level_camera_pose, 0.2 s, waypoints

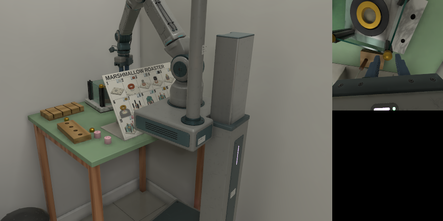R -224 449 1620, 0 100 0, 49 0 87, 35. Base. Camera 617, 1 37 93, 100 -2 0
R444612655500600500549500587035 B500500500

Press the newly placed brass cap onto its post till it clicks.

hold
